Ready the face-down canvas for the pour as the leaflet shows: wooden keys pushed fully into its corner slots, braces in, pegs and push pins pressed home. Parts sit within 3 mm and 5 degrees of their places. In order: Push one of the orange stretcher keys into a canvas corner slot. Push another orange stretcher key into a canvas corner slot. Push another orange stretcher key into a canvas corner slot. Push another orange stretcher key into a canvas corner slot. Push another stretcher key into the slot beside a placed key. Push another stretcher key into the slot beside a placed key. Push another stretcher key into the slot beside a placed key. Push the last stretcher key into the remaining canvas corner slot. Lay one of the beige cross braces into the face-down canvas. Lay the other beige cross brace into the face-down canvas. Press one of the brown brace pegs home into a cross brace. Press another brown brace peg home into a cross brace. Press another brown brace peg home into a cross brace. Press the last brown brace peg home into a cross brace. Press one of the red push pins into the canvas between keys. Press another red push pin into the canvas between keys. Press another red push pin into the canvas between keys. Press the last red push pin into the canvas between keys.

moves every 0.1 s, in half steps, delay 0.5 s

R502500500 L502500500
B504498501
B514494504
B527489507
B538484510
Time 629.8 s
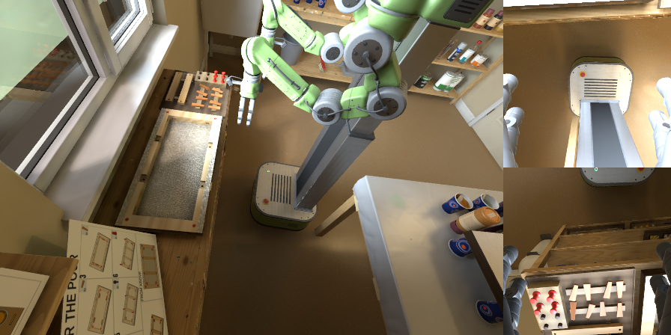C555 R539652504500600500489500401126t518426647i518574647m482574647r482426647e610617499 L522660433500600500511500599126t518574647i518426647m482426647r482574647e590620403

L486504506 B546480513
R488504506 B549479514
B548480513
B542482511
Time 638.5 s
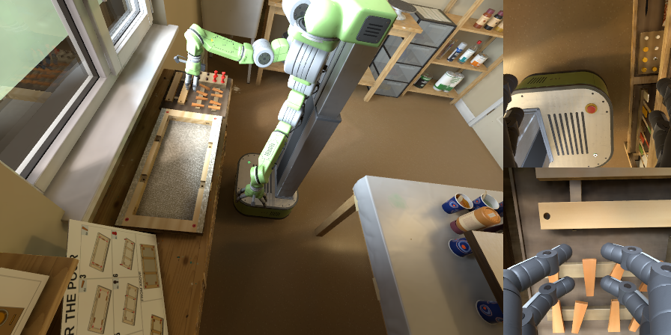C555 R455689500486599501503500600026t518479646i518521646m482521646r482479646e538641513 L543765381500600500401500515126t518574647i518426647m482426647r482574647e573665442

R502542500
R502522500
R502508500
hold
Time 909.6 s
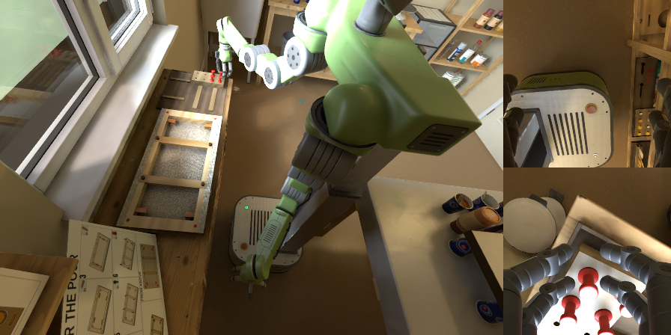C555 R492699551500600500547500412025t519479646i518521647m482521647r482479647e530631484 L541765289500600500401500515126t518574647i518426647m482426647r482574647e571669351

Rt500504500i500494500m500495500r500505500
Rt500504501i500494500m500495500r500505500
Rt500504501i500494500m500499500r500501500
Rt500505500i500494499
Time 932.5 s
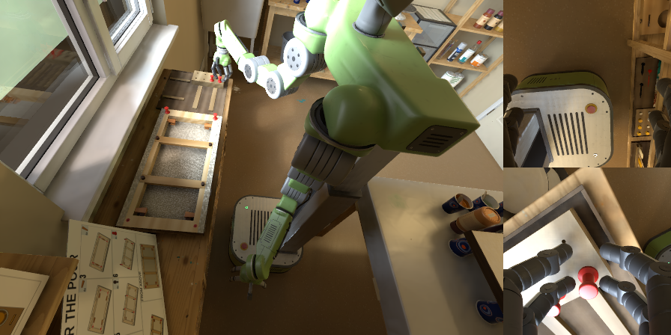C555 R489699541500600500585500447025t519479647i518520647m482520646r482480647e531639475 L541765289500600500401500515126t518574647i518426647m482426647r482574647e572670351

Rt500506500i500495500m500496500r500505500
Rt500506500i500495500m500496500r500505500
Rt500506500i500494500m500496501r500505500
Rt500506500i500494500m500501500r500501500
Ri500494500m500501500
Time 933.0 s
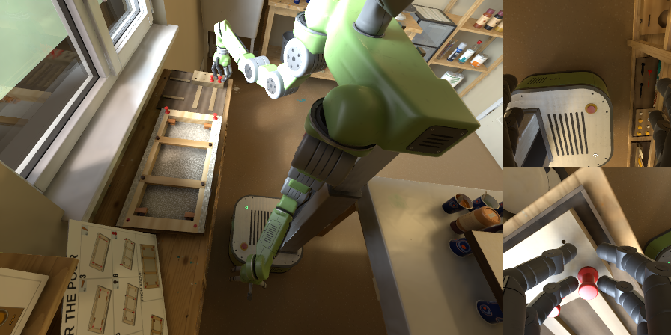C555 R489699541500600500585500447014t519485647i518515647m482516646r482485647e531639475 L541765289500600500401500515126t518574647i518426647m482426647r482574647e572670351

Rt500502499i500497498m500495498r500506498
Rt500506496i500490494m500486495r500514494
Rt500503498i500496497m500492498r500507497
hold
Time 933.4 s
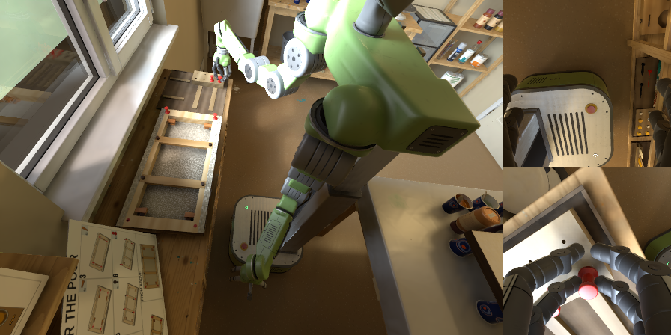C555 R489699541500600500585500447001t519492647i518510647m482514647r482488647e531639475 L541765289500600500401500515126t518574647i518426647m482426647r482574647e572670351

hold
R502488498
R502476498
R502454498
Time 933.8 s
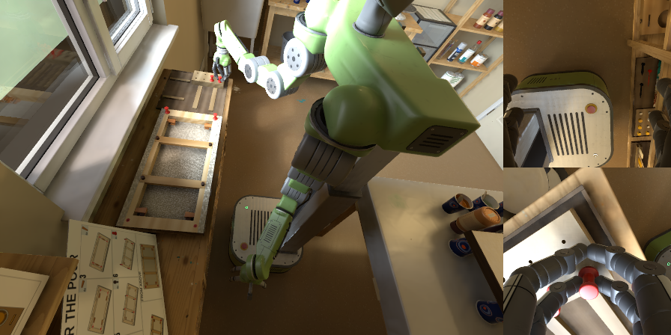C555 R489699541500600500585500447000t519494646i518507646m482514647r482489647e531639475 L541765289500600500401500515126t518574647i518426647m482426647r482574647e572670351

R500440496
R495446482
R489466462
R478484435500502498500
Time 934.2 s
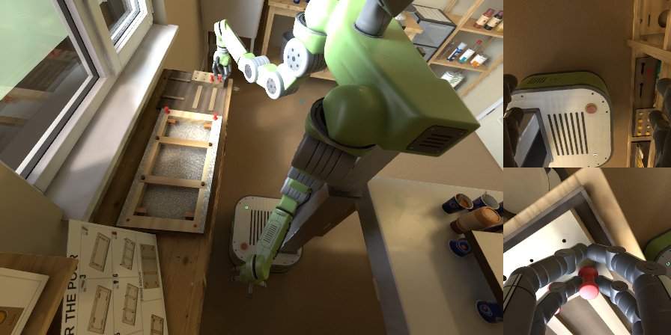C555 R490696541500600500585500447000t519494646i518507646m482514647r482489647e531638475 L541765289500600500401500515126t518574647i518426647m482426647r482574647e572670351

R467496409500504498500
R465500395498504500500
R465500391498504500500
R467502391
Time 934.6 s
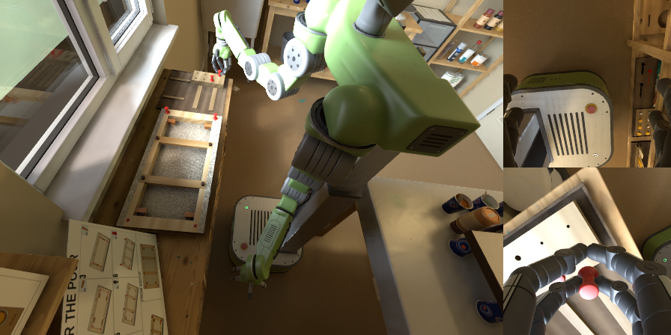C555 R488686537499600500585501447000t519494646i518507646m482514647r482489647e531635473 L541765289500600500401500515126t518574647i518426647m482426647r482574647e572670351

R471502391498502500500
R473502391498504500500t500502499i500497499
R475502391
R477502391498504500500
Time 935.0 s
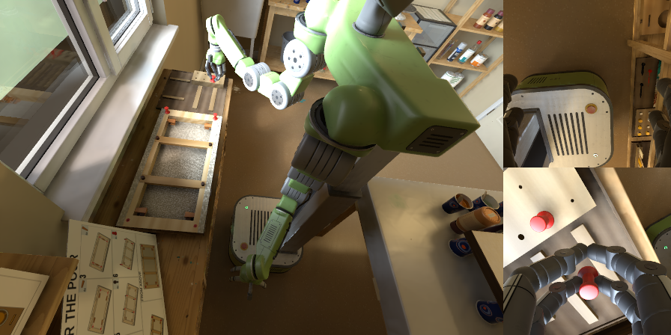C555 R480686515500600501583501444000t519494646i518507646m482514647r482489647e531641459 L541765289500600500401500515126t518574647i518426647m482426647r482574647e572670351

R479502393
R483504392498504498500e511504458
R485502392498504498500i500496499e513498460
R487502390498504500500e513502462
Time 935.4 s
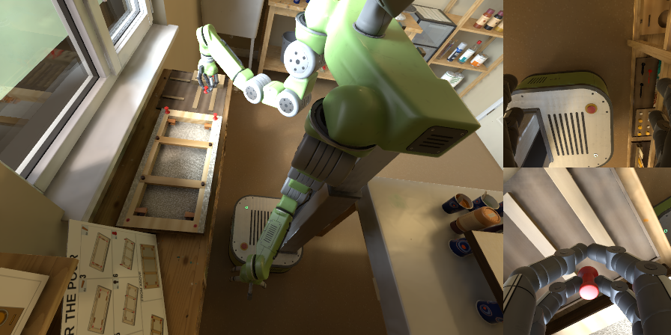C555 R474686492500600501582501443000t519494646i518507646m482514647r482489647e533645447 L541765289500600500401500515126t518574647i518426647m482426647r482574647e572670351

R489504392e515500466 Le500502500
R491502392498504500500i500496498e511500468
R493502392498504500500e507504472
R495502394498504500500e507502474
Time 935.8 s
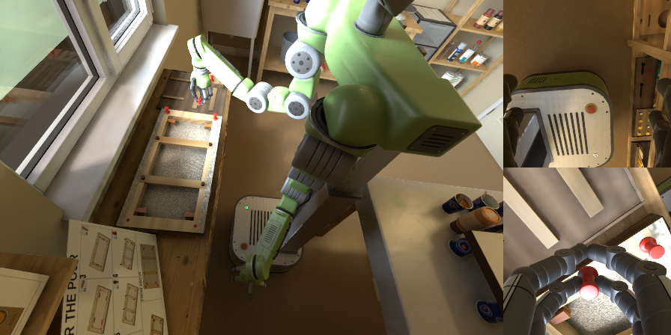C555 R469687465500600501580500440000t519494646i518507646m482514647r482489647e536646437 L541765289500600500401500515126t518574647i518426647m482426647r482574647e571669351

R497502394e507498474
R499500394498504502500i500497499e505500476
R503502394
R507502396498504500500
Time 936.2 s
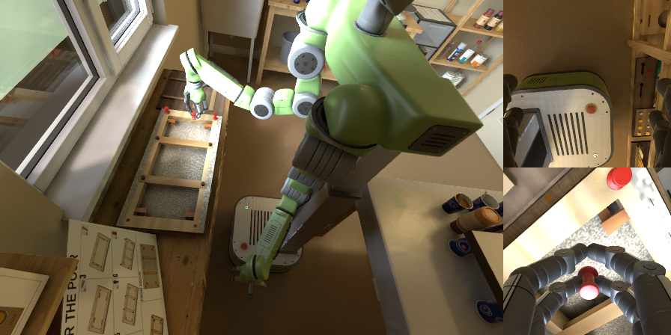C555 R467687445500600501578501438000t519494646i518507646m482514647r482489647e539647429 L541765289500600500401500515126t518574647i518426647m482426647r482574647e572669351

R507502396
R509502396498504500500e495496474 Le500502500
R511502396e495494474
R515500396498502500500
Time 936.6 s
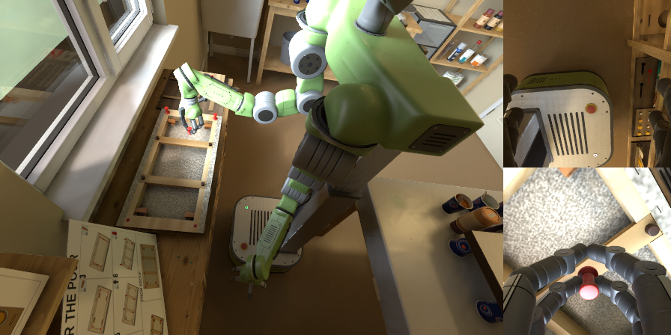C555 R467688418500600501576501435000t519494646i518507646m482514647r482489647e541648424 L541765289500600500401500515126t518574647i518426647m482426647r482574647e571669351

R517500395498504500500
R519502395498504500500
R519502395498504500500
R521500395
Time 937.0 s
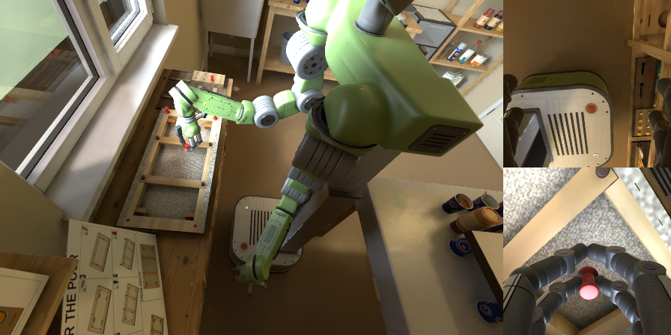C555 R469689395500600501575501434000t519494646i518507646m482514647r482489647e540647418 L541765289500600500401500515126t518574647i518426647m482426647r482574647e572669351

R525500397496502500500
R529500397496504500500
R531500397498504500500
R531502397498504502500
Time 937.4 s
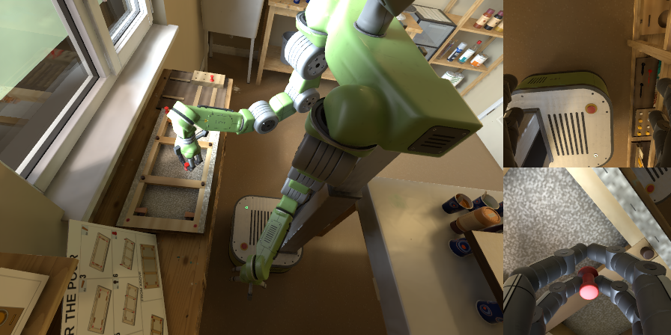C555 R472689374500600501573501431000t519494646i518507646m482514647r482489647e537648410 L541765289500600500401500515126t518574647i518426647m482426647r482574647e572669351

R533504399
R535510401498502500500
R531516411498504500500
R524510439
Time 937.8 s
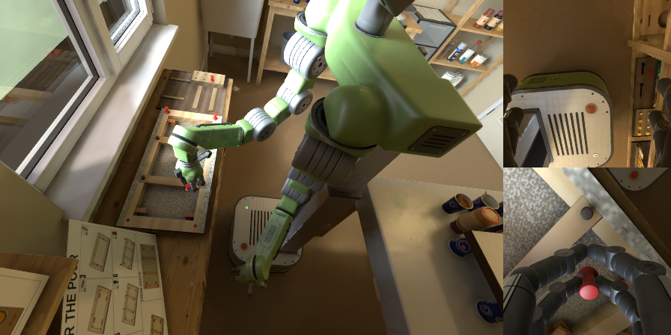C555 R478690351501600501571500430000t519494646i518507646m482514647r482489647e534648399 L541765289500600500401500515126t518574647i518426647m482426647r482574647e572669351

R513502468
R506498488
R502498500
hold
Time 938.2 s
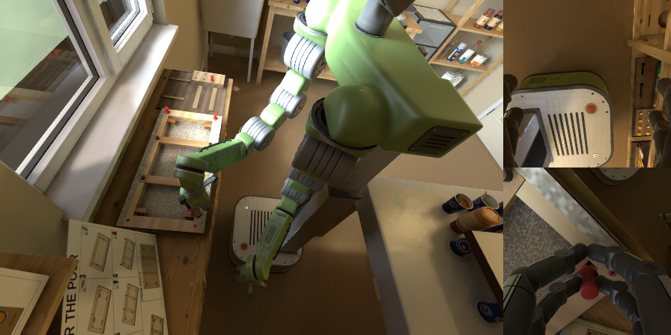C555 R485692330500600501569501428000t519494646i518507646m482514647r482489647e532647387 L541765289500600500401500515126t518574647i518426647m482426647r482574647e572669351

hold
hold
hold
hold
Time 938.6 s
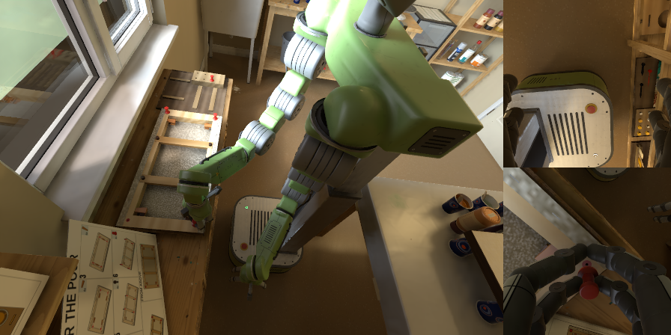C555 R487693325500600500569500427000t519494646i518507646m482514647r482489647e533647385 L541765289500600500401500515126t518574647i518426647m482426647r482574647e572669351

R500500504
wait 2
R502498502
hold
R502500502
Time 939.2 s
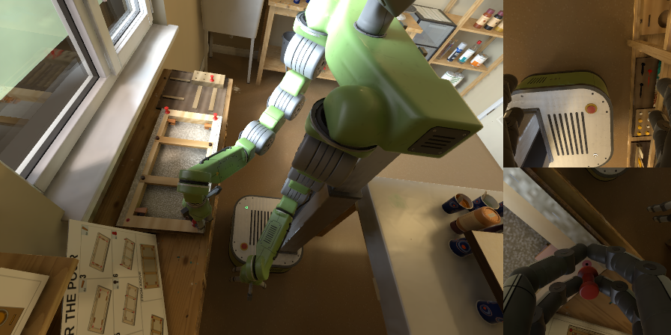C555 R487693325500600500569500428000t519494646i518507646m482514647r482489647e533647385 L541765289500600500401500515126t518574647i518426647m482426647r482574647e572669351

R500504502498500498500
R500508502
R498508502498500498500
R500506502498500498500
R500508502
R502510502
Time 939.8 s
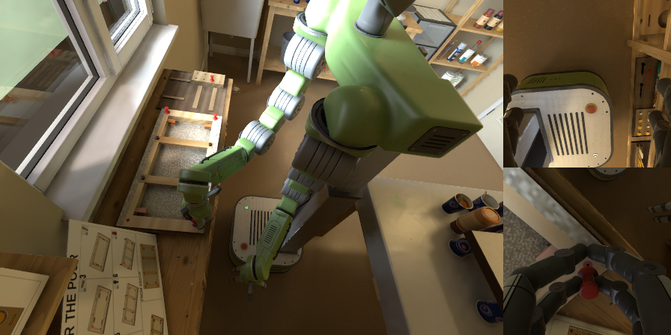C555 R487693325501600500569499428000t519494646i518507646m482514647r482489647e532648385 L541765289500600500401500515126t518574647i518426647m482426647r482574647e572669351

R502510502
R502506502
R502504502
hold
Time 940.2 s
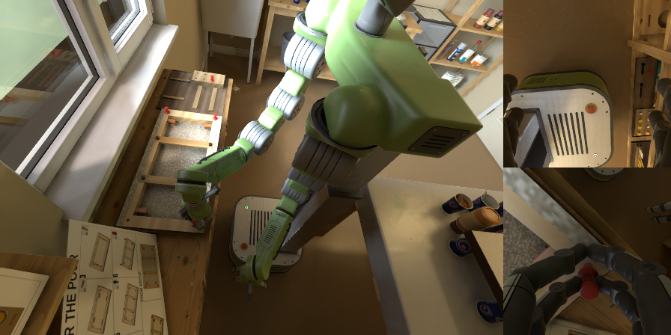C555 R486696325502600499569498428000t519494646i518507646m482514647r482489647e532648385 L541765289500600500401500515126t518574647i518426647m482426647r482574647e572669351

hold
R502506504
R502510504
R502514504
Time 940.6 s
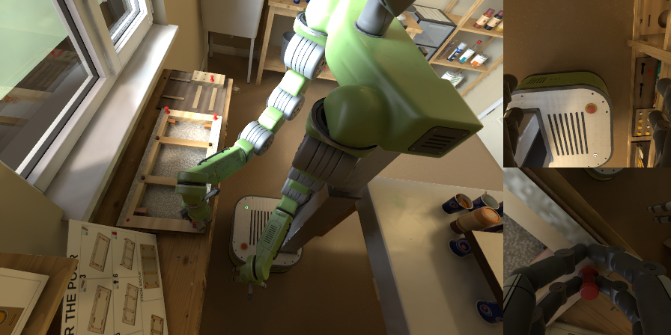C555 R486697325502600498569498428000t519494646i518507646m482514647r482489647e532649385 L541765289500600500401500515126t518574647i518426647m482426647r482574647e572669351

R502516504
R502514502
R502518504
R502520504
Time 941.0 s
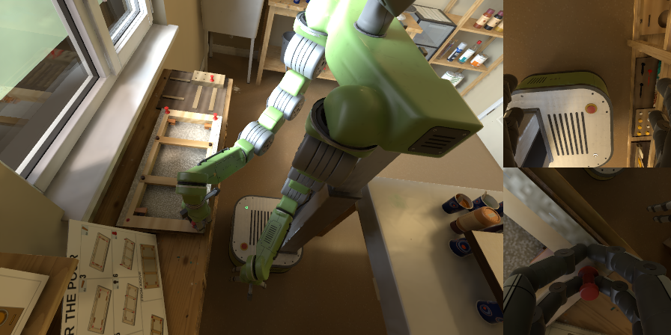C555 R486697325502600498569498428000t519494646i518507646m482514647r482489646e532649386 L541765289500600500401500515126t518574647i518426647m482426647r482574647e572669351

R502522504
R502522504r500506499
hold
hold
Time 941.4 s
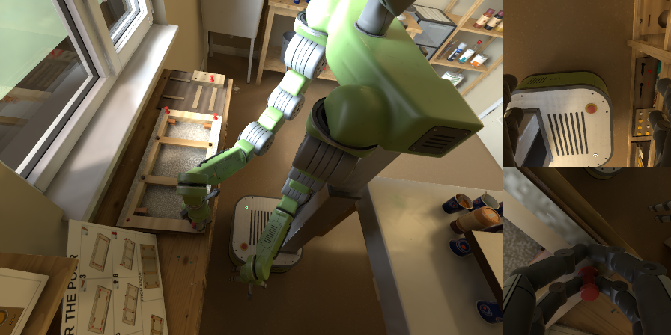C555 R486699325501600498569497428000t519494646i518507646m482513647r482489646e532650386 L541765289500600500401500515126t518574647i518426647m482426647r482574647e572669351

R502504504
R502496504
R502496502t500498499i500501499m500497498r500502499
Rt500491500i500508500m500503499r500495500
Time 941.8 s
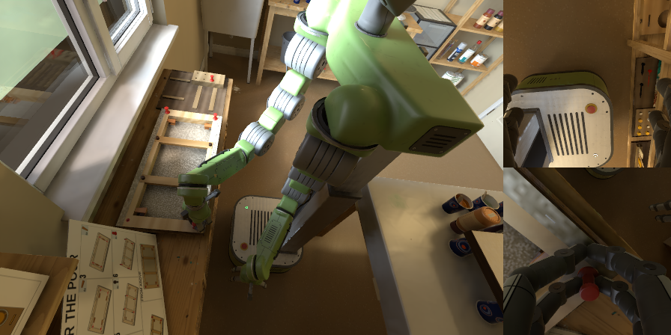C555 R486700325501600498569498428000t519494646i518507646m482513646r482489646e532650386 L541765289500600500401500515126t518574647i518426647m482426647r482574647e572669351

Rt500486501i500513501m500507500r500491500
Rt500488501i500512501m500507500r500491500
hold
Rm500502500
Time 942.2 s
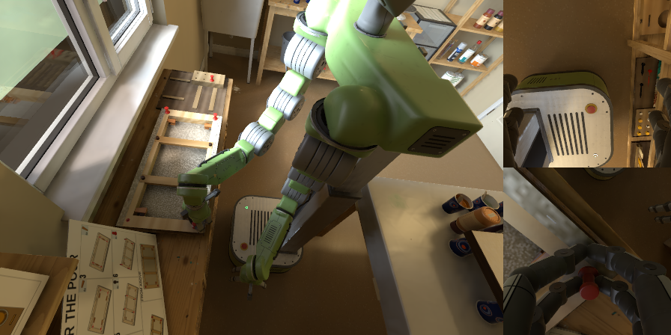C555 R486699325502600499569498428000t519493646i518508646m482514647r482488646e532650386 L541765289500600500401500515126t518574647i518426647m482426647r482574647e572669351

hold
hold
hold
R502478502
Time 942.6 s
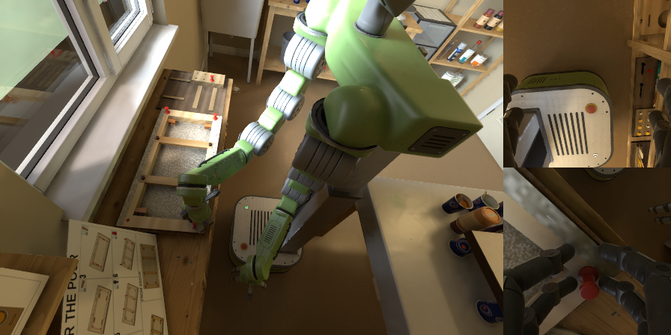C555 R487699325502600499569498428024t519480647i518520647m482521646r482480646e532650386 L541765289500600500401500515126t518574647i518426647m482426647r482574647e572669351

R502458502
R500456502
R498464506m500499500r500501500
R489474526
R478482551
R464484577
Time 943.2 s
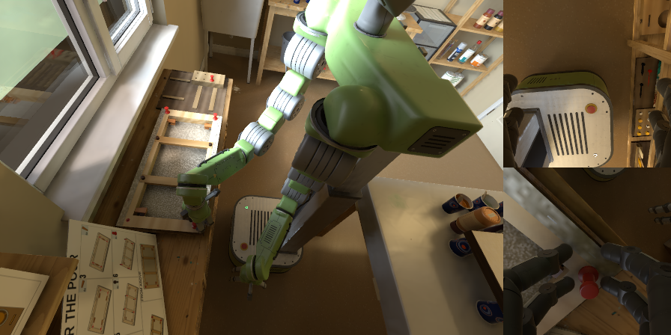C555 R487696325502600498569498428026t519479647i518521647m482521647r482479646e532649385 L541765289500600500401500515126t518574647i518426647m482426647r482574647e572669351

R455480595
R455480603
R457482603e497478548 Le502500500
R459482603e499472546 Le500500502
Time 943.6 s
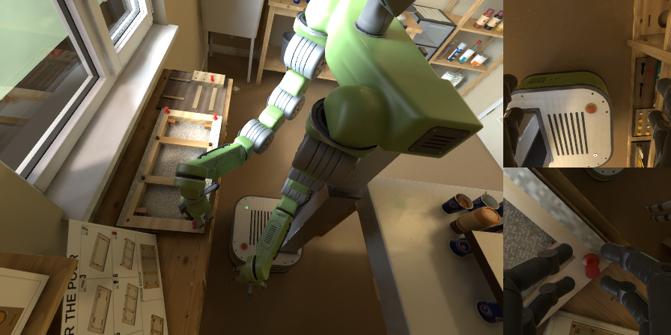C555 R484689331502600498569498428026t519479647i518521647m482520646r482480646e531647388 L541765289500600500401500515126t518574647i518426647m482426647r482574647e572669351

R463484605e497480544
R465486605e501480542 Le498498498
R467486605e503476540 Le500502500
R471488607e501480538 Le500504504
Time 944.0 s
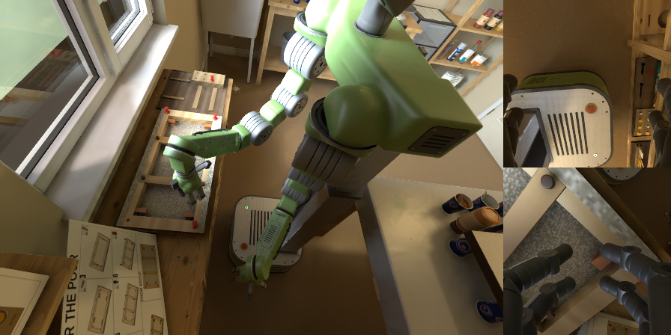C555 R475685349502600498569497428026t519479647i518521647m482520646r482480646e531645399 L541765289500600500401500515126t518574647i518426647m482426647r482574647e572669351

R473488605
R477490605
R479490605
R481492605504502502500
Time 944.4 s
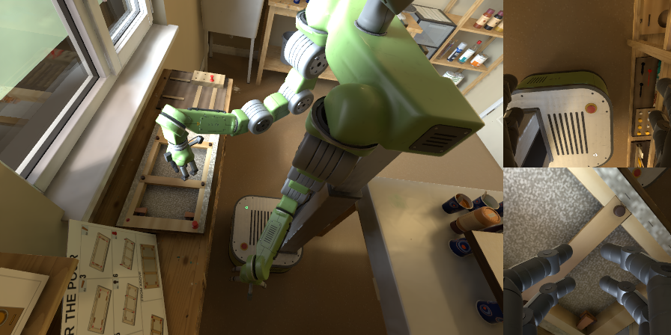C555 R467682372502600498569497428026t519479647i518521647m482520646r482480646e531640409 L541765289500600500401500515126t518574647i518426647m482426647r482574647e571669351

R485494604
R489494604
R491494604
R493496604
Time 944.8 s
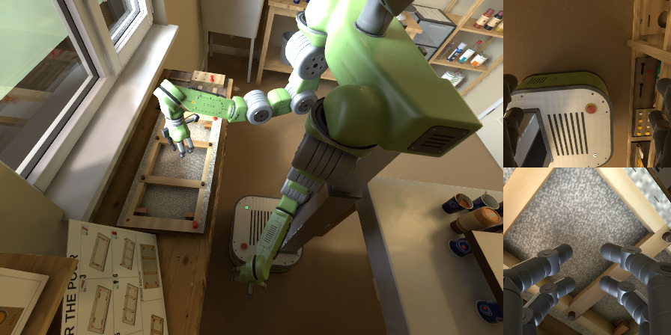C555 R461680395502600498569497428026t519479647i518521647m482520646r482480646e531638417 L541765289500600500401500515126t518574647i518426647m482426647r482574647e572669351

R495498602
R499500604
R503500604
R505500604
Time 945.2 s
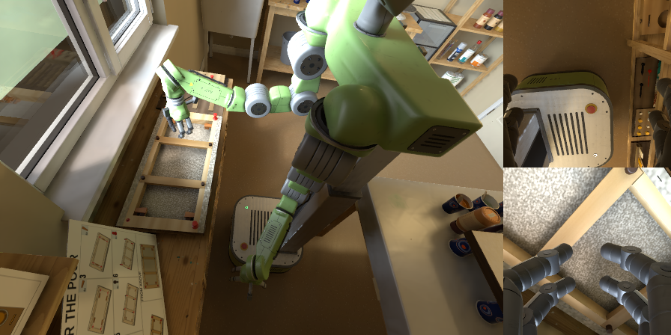C555 R457678421501600499568498427026t519479647i518521647m482520646r482480646e530636424 L541765289500600500401500515126t518574647i518426647m482426647r482574647e572669351

R507502602
R509504604
R513506604e495492538
R515506604502500502500e495492538
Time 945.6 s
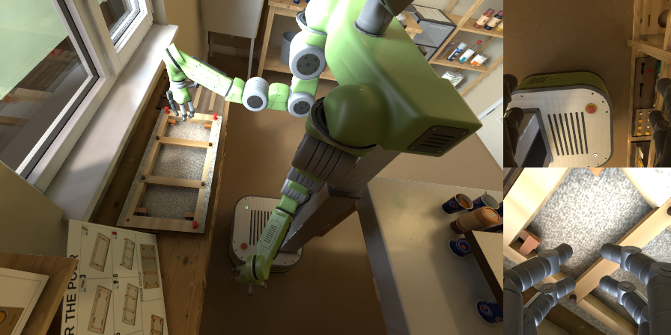C555 R456678444501600499568498427026t519479647i518521647m482520646r482480646e529635431 L541765289500600500401500515126t518574647i518426647m482426647r482574647e572669351

R517506604e495496540
R521508603e493496544
R523510603e493492544
R527510603
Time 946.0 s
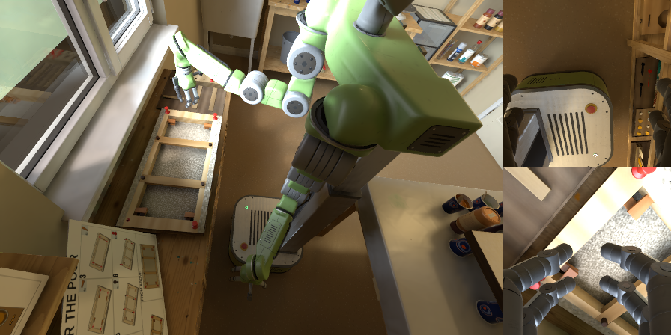C555 R458680468501600499568498427026t519479647i518521647m482520646r482480646e527633440 L541765289500600500401500515126t518574647i518426647m482426647r482574647e572669351

R529510603
R531512603
R535514603
R537516603
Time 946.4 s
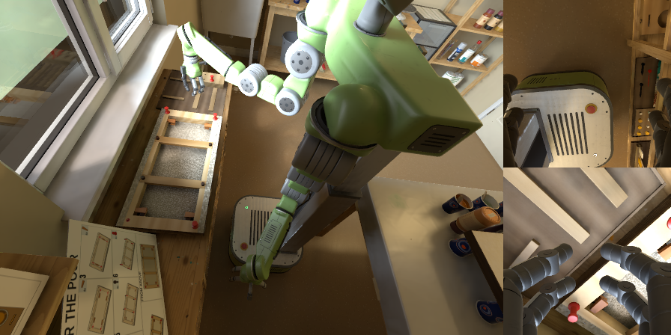C555 R462682491501600499568498427026t519479647i518521647m482520646r482480646e525631450 L541765289500600500401500515126t518574647i518426647m482426647r482574647e572669351

R539516603
R541516597
R539516589
R528510561504500502500
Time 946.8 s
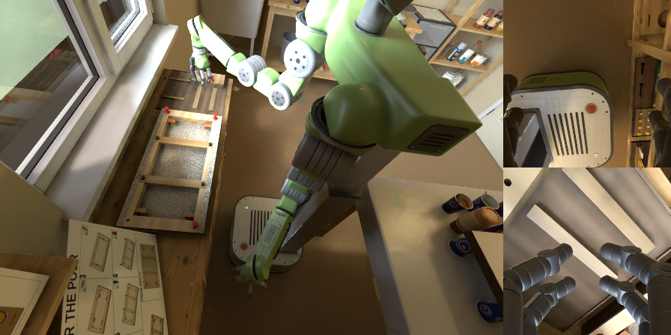C555 R468684511501600499568498427026t519479647i518521647m482520646r482480646e524629462 L541765289500600500401500515126t518574647i518426647m482426647r482574647e572669351

R515504534
R506500512
hold
hold
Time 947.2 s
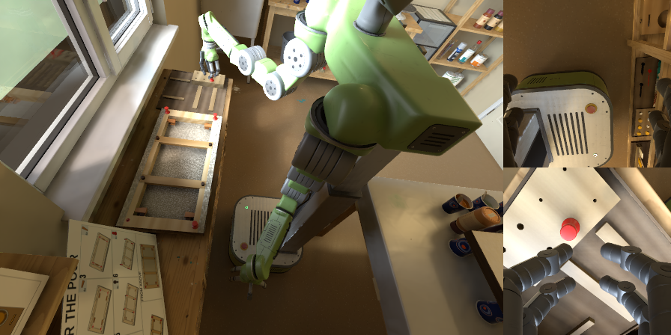C555 R476689534501600498568498427026t519479647i518521647m482520646r482480646e524626476 L541765289500600500401500515126t518574647i518426647m482426647r482574647e572669351

hold
R502498498
hold
R502500498
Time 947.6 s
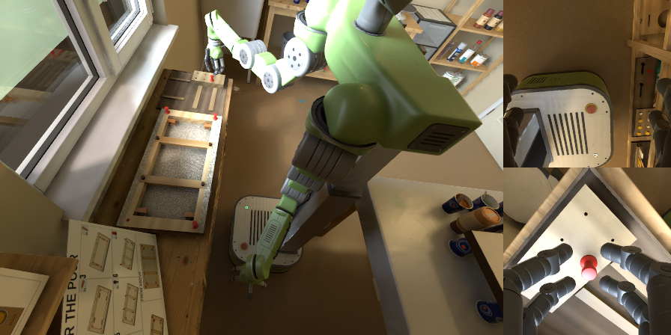C555 R479690541500600500568499427026t519479647i518521647m482520646r482480646e524625478 L541765289500600500401500515126t518574647i518426647m482426647r482574647e571669351

R502506496500502502500
R502520496
R504534496500500500500
R502534498
R500524498
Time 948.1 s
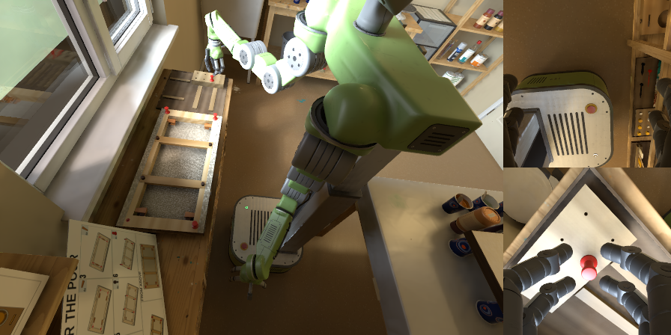C555 R479690541500600500568500427026t519479647i518521647m482520646r482480646e524625478 L541765289500600500401500515126t518574647i518426647m482426647r482574647e572669351

R502510498
hold
R502498498
hold
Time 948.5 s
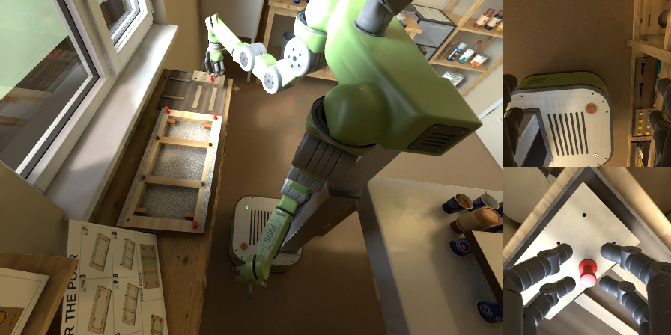C555 R479696540500600500568500427026t519479647i518521647m482520646r482480646e524628478 L541765289500600500401500515126t518574647i518426647m482426647r482574647e572669351

hold
Rt500503500i500497500m500497500r500502500
Rt500506500i500495500m500495500r500504500
Ri500495500r500504500
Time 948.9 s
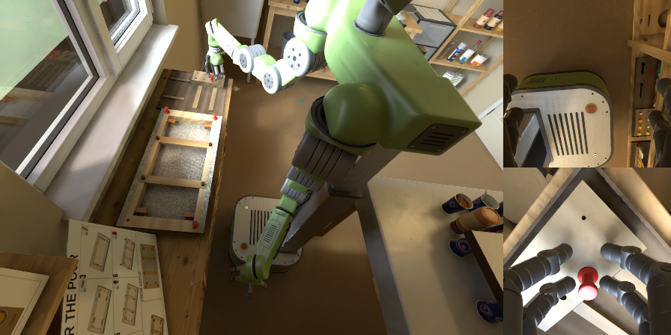C555 R479699540500600500568500427026t519479647i518521647m482520646r482480646e524629478 L541765289500600500401500515126t518574647i518426647m482426647r482574647e572669351

Rt500506500i500495500m500495500r500504500
Rt500505500i500495500m500495500r500504500
Rt500505500i500495500m500495500r500504500
Rt500505500i500495500m500495500r500504500
Rt500505500i500495500m500499500r500500501
Rt500505500i500495500r500499500
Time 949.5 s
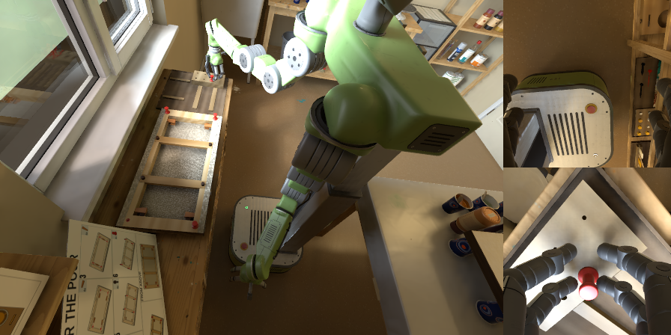C555 R479699540500600500568500427014t519485647i518516647m482515647r482484646e524629478 L541765289500600500401500515126t518574647i518426647m482426647r482574647e572669351

Rt500504500i500494500
Rt500502499i500496498m500494498r500506498
Rt500507496i500489494m500487495r500514495
Rt500503498i500496497m500493498r500507498
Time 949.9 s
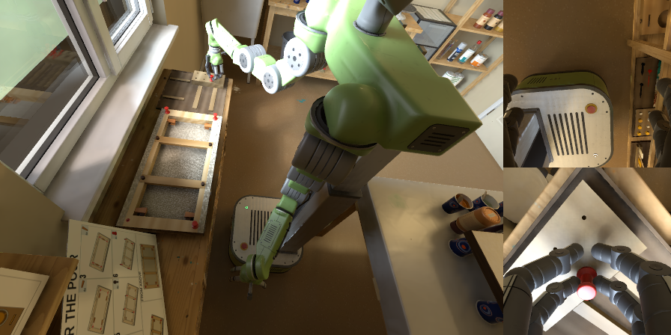C555 R479698540500600500568500427002t519492647i518510647m482512647r482486647e524629478 L541765289500600500401500515126t518574647i518426647m482426647r482574647e572669351

Rm500494498
hold
hold
hold
hold
